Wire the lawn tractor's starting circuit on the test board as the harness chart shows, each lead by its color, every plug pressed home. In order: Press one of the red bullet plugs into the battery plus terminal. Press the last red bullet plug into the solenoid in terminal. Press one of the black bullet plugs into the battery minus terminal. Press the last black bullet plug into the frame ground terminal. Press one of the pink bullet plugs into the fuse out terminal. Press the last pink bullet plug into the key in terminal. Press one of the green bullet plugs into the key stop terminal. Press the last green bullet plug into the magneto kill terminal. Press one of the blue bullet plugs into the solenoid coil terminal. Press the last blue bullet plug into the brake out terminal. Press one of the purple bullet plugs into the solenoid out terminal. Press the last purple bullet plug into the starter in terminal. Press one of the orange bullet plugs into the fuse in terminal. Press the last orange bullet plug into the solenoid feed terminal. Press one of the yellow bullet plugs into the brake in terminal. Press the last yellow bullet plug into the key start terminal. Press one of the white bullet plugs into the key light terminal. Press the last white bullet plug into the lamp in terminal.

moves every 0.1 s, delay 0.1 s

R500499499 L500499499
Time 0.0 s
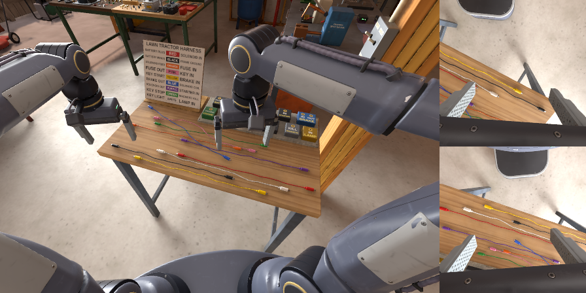C550 R515597330500600500401500487110e570537274 L422608342500600500401500487110e420540264 E493550

B503502496
B511508487
R500500500 L500500500 B521516475
B532523462
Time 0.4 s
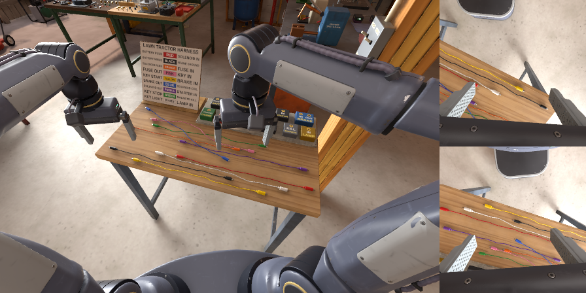C550 R514597330500600500401500487110e569537275 L421607343500600500401500487110e419540266 E493550

B540528452
B547532445
B550534441
B552535439
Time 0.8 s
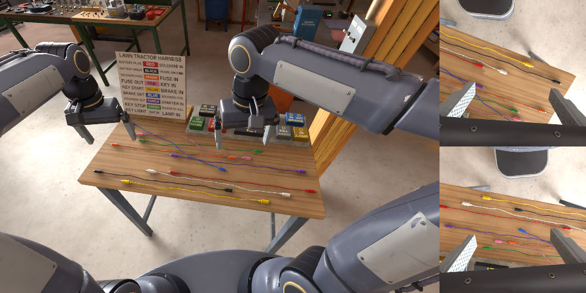C550 R515597330500600500401500487110e570537274 L422608343500600500401500487110e420540265 E493550

B551534440
B546531445
B541528451
B533523461
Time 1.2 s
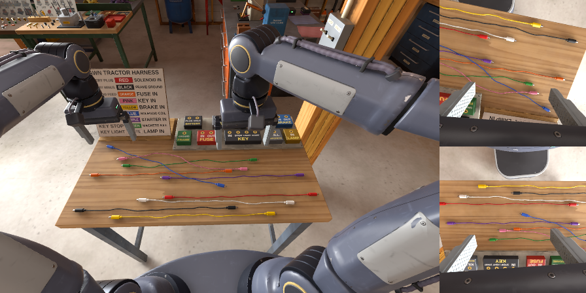C550 R515597329500600500401500487110e570537274 L422608342500600500401500487110e420540264 E493550

B522516473
B511508486
hold
hold
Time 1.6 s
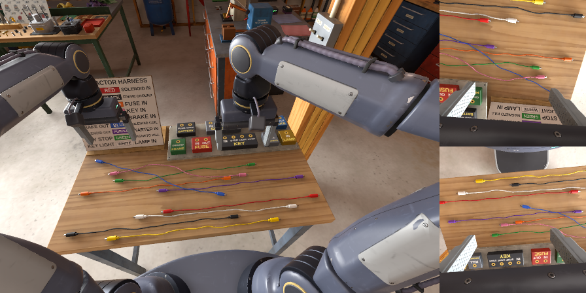C550 R515597329500600500401500487110e570537273 L422608342500600500401500487110e420540264 E493550

hold
hold
hold
hold
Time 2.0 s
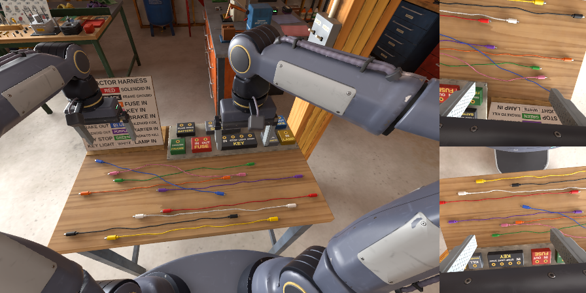C550 R515597330500600500401500487110e570537274 L422608342500600500401500487110e420540264 E493550

hold
E502500
E513498
E526496
E530495
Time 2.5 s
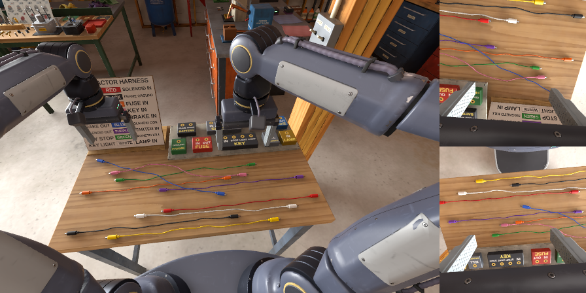C550 R517597329500600500401500489110e571537272 L425608345500600500401500490110e421540267 E495550

hold
hold
hold
hold
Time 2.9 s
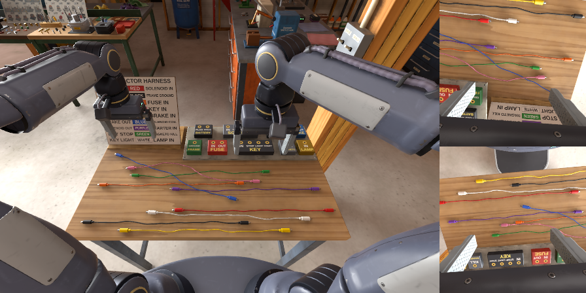C549 R526597327500600500400500498110e574538265 L436608351500600500400500499110e425541274 E500549

hold
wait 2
R504503498499497499460 L502502497499503501460
R509507498499494499460 L505506494499506502460
R517513497498490498460 L509510490498510502460
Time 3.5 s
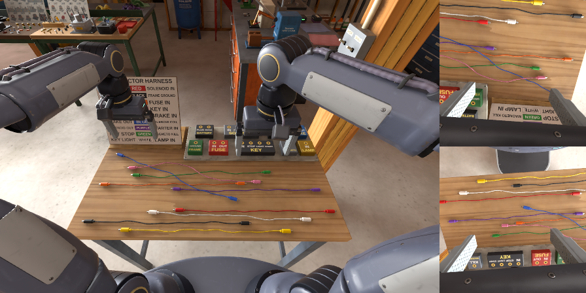C549 R528599327501600499400501494110e575538265 L437610350499600499400499503105e425541274 E500549

R523518495497486496500 L512513486497514503460
R526520495496484496460 L514516484496517504460
R528522495495483496460 L515517483495518505460
R528522496496483495460 L515517484496517505461
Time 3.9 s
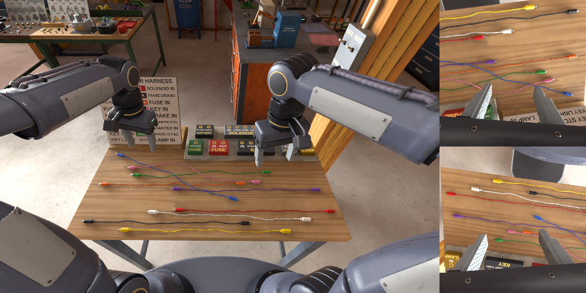C549 R539608325507600494404505471070e576538264 L442617344492599494404494527047e426540274 E500549

R528522496496483495460 L514517484496518504500
R528521495496483495460 L514517483495518504500
R527521496496483496465 L514517484496517504500
R528522496496482496500 L514518484496518505500
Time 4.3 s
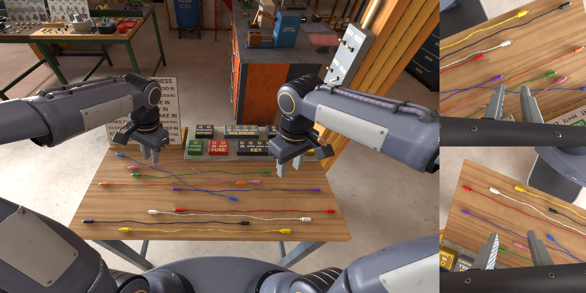C549 R551617324516598491416509447029e577538263 L449624337484598491415491552022e427540276 E500549

R528522496496482495500 L514517484496518505500
R527522496496483495500 L514517486496517504500
R526522496496483496500 L513518487496517504500
R527523497496483495500 L513520488495518504500
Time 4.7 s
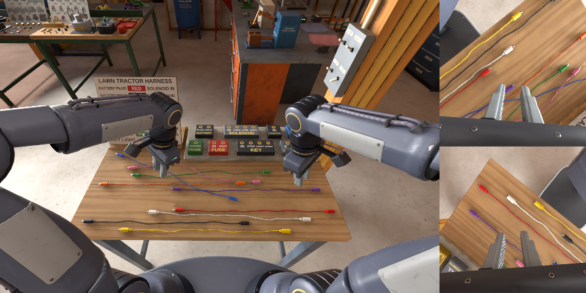C549 R563628323525596490433510426022e578539264 L454633331474596490433489573022e430541279 E500549

R526523497496483495500 L513519489495518504500
R526524497496482495500 L514520489496518504500
R526524497496482496500 L514520489496518504500
R525524496496482496500 L513520489496518505500
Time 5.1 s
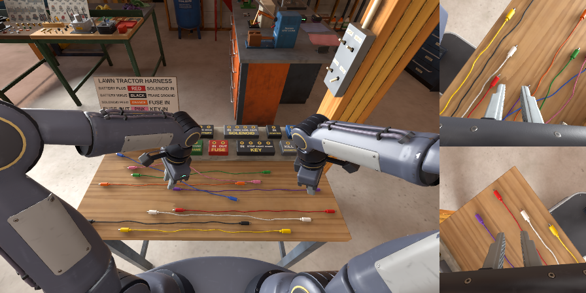C549 R575638322534594492456508410022e579539267 L460641327466594492456492590022e435543286 E500549

R525523497496483495500 L513519490496517505500
R525523498496483495500 L513519490496517504500
R525523498496483496500 L513519490496518504500
R524522497496484496500 L512518491496517504500
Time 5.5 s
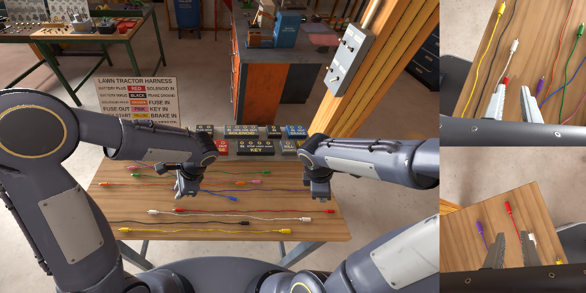C549 R586649322542591496481504402022e579541272 L466650323457590496482495598022e442545293 E500549

R522520497497485496500 L512517491496515503500
R516515498498488497500 L509513493497512502500
R510510498498492498500 L506508495498508502500
L502504497
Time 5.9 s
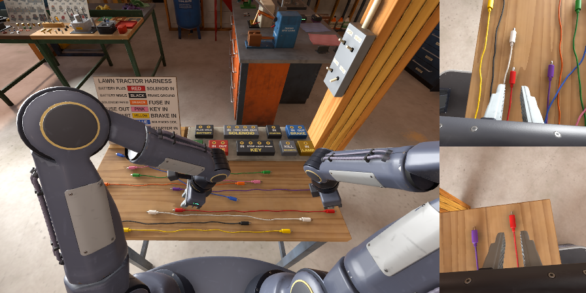C549 R593656321546589500499500400022e580542276 L470656320453588500501500600022e448548299 E500549

R501500499
hold
R499499499
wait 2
L499499499
R499498499
hold
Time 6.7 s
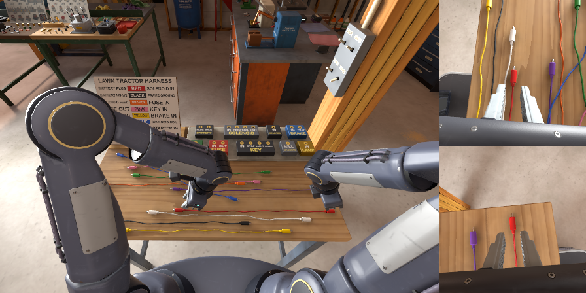C549 R593657321546589500500500400022e580542276 L470656320453588500501500600022e448548299 E500549

hold
hold
R503504499500500496500 L496503499500500503500
R506509499500500492500 L493508499501500507500
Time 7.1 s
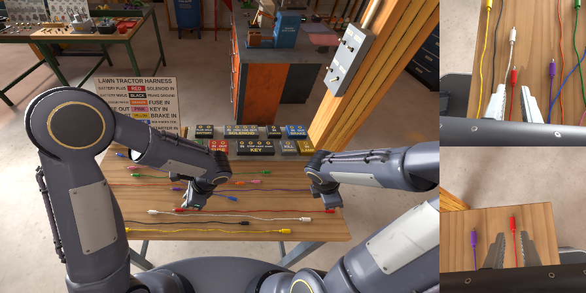C549 R594657321548587500500500400022e580543278 L470657320451587500501500600022e449549300 E500549

R509515499500499488500 L490514500501500511500
R512519499500499485500 L487518501500500514500
R513520499500500485500 L486520501500500516500
R512519499501500485500 L486520500501500515500
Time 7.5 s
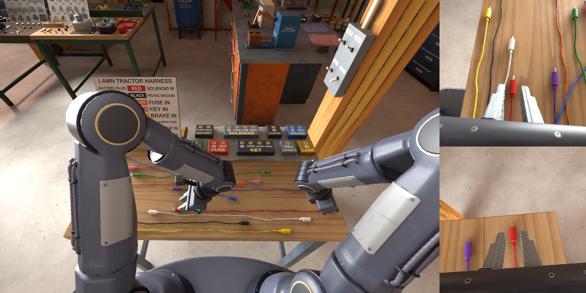C549 R599665321565576500500499400022e577549293 L465664321435576500500500600022e460556307 E500549

R508517499501499487500 L490518499501500512500
R504516499500499490500 L494516499500500510500
R502512499500500493500 L498512499500500507500
R500508499500500496500 L499508499
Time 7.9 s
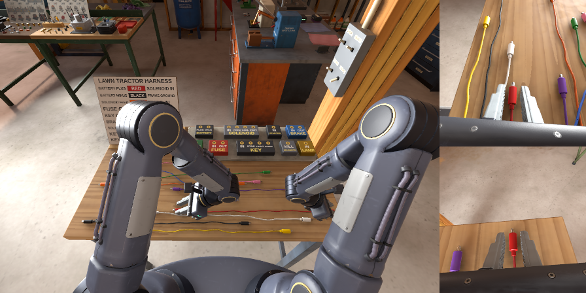C549 R602672321576565501501500400022e572558307 L462672321424565500500500600022e470564313 E500549

R499503499 L499504499500500501500
hold
hold
L500499499
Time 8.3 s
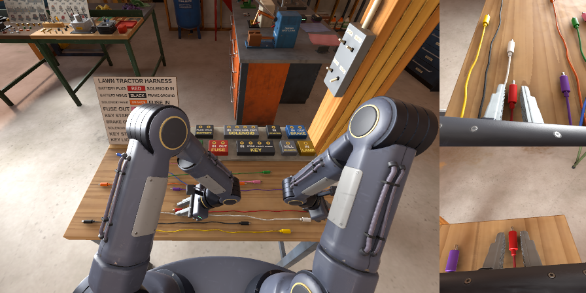C549 R602673321577564501501500400022e572560309 L462673321423564500500500600022e471566314 E500549

R499499499501500500478 L500499499500500500478
hold
hold
hold
hold
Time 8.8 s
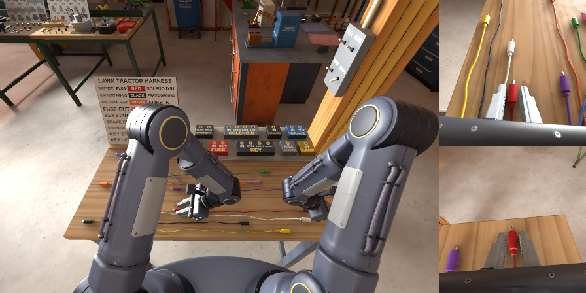C549 R601673321577564501501501400012e572559309 L462673321423564500500500600012e471566314 E500549

hold
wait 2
R499493499501501501500 L499494499502499498500
R497486501502502503500 L499486500503497496500
R491477505504504507500 L500476505506494494500
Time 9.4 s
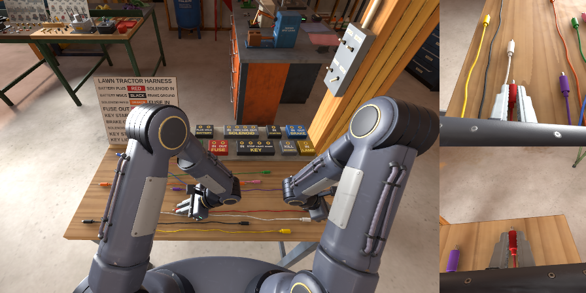C549 R601671321576565501500501400011e573557306 L462671321424566500499498600011e469563312 E500549

R485470511505506510500 L501470511508492492500
R477468518507507512500 L503469518509491489500
R470469524507507513500 L503470524510490488500
R466469529508508513500 L504469528511489488500
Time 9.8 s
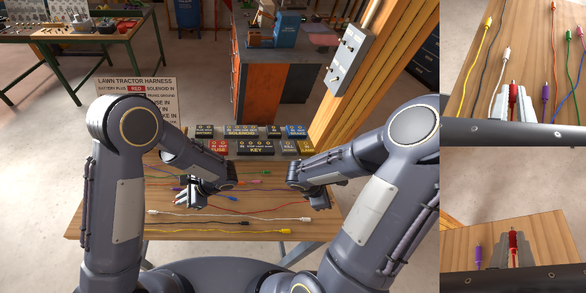C549 R594659328565576501490509401011e575546290 L463659327434575500486488598011e457552304 E500549

R466470529508508513500 L504470528510489488500
R466470529508508514500 L504470528510490488500
R465468529508508514500 L505469529511489488500
R466469528508507513500 L505470528511489488500
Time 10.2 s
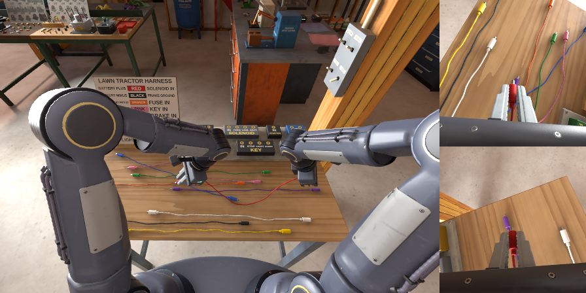C549 R579646340548588503476517404011e575543284 L465646340449586503467477592011e448547296 E500549

R466470530508508514500 L505470529511489488500
R466472531508508514500 L504473530511490488500
R465476533508508514500 L505476532511490488500
R465485536508507513500 L505484535511489487500
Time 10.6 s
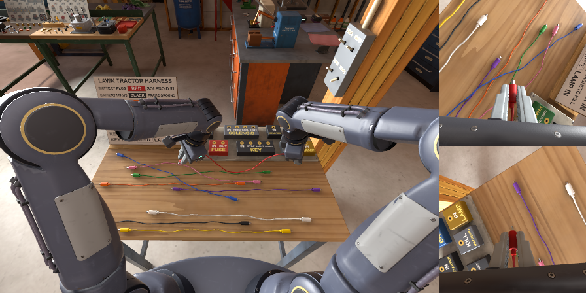C549 R564633354530595509461521410011e574543284 L467633353464593511448470580011e443545293 E500549

R466493539508507513500 L505492539511489487500
R466497542509508514500 L505497541511489488500
R466499542509508514500 L506500542512490488500
R467501542508507514500 L506500541512490488500
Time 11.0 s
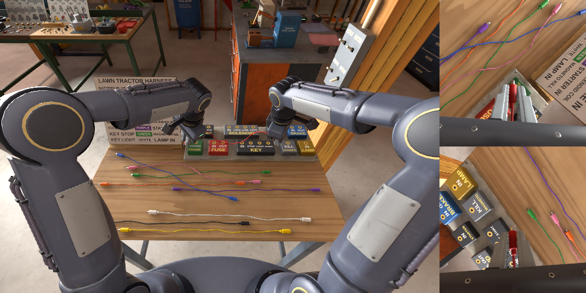C549 R549630371512598518446522418011e571547294 L470630370478595521431470565011e442547297 E500549

R466501543509508514500 L505500542511489487500e497512517
R467501543509508514500 L505500543511489487500
R467500542509507513500 L505500542511490488500
R467500543509508514500 L506499542512490488500
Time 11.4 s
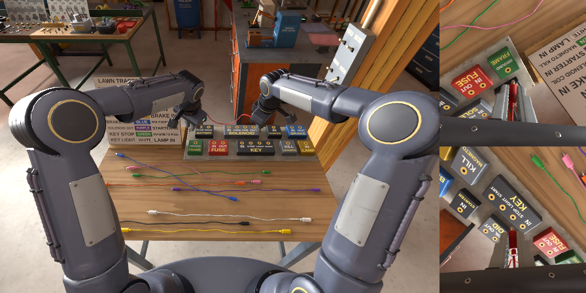C549 R534631390494595529433518428011e567554305 L472631389491594534416475548011e442553304 E500549

R468499543508508514500 L505499541511490488500
R468499543508507513500 L504499541511490488500
R468501542509507513500 L504501541511490488500
R471507536509508513500 L504507536511490488500
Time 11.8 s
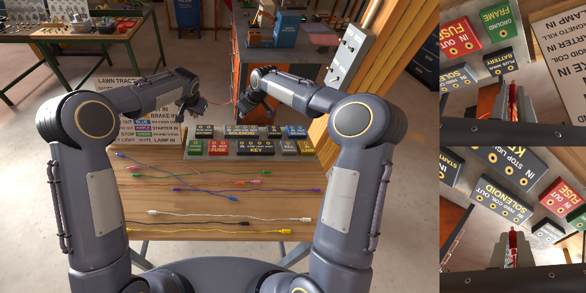C549 R520631409480589541422511438011e561563315 L474631408501588548406484531011e443559311 E500549

R477514529508507513500 L504515529511490488500
R486527519507506511500 L504527519509491490500
R493539510506505509500 L502538509507493492500
R497545504504503506500 L502543503505496495500
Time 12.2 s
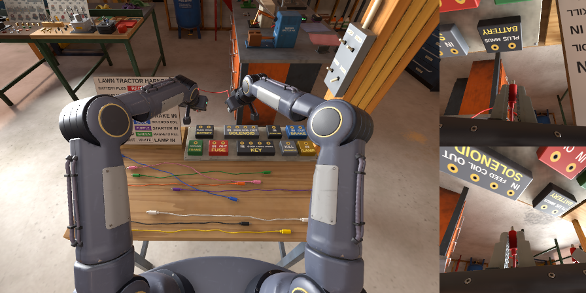C549 R511640420469580552415502447011e560571321 L475640420507579561401497515011e445564316 E500549

R500541501502502503500 L501541500503498497500
R500531499501501501500 L501531499
R500520498 L500520499
R501508498 L500508499
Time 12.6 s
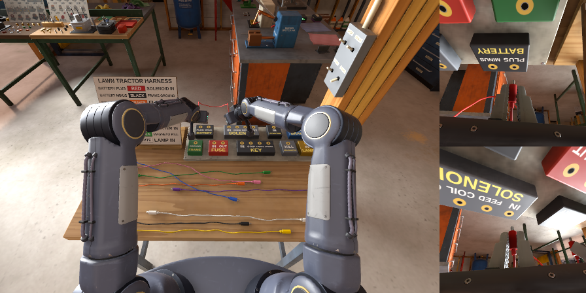C549 R510656421467576555414500449011e560577325 L475655420508577564401500512011e449569319 E500549

hold
R500499499
hold
hold
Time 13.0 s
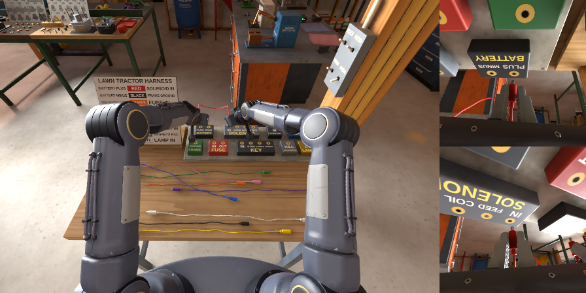C549 R511657421467577555414500449011e560577325 L475657420508577564401500512011e449570320 E500549

hold
R500499498
R501499498
hold
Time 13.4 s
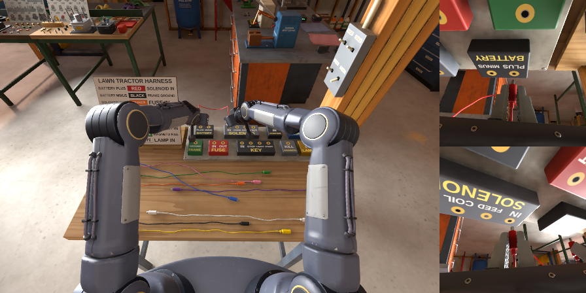C549 R510657421467577555414500449011e560577325 L475657420508577564401500512011e449570320 E500549

hold
L500499498
hold
hold
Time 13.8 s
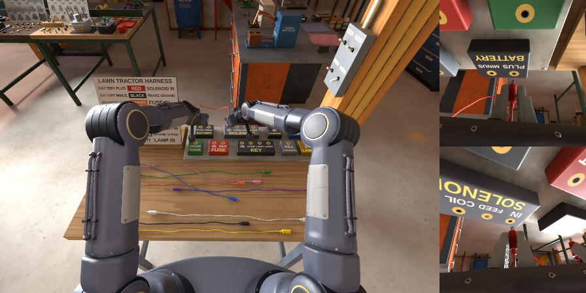C549 R511657421467577555414500449011e560577325 L475657420508577564401500512011e449569319 E500549

hold
hold
hold
hold
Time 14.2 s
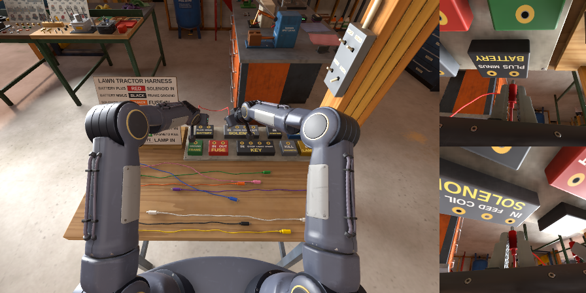C549 R511657421467577555414500449011e560577325 L475657420508577564401500512011e449569319 E500549

R500502501 L500503501
R501506503500500501500 L500507502
R501508502 L500509501
R500507500 L500508499
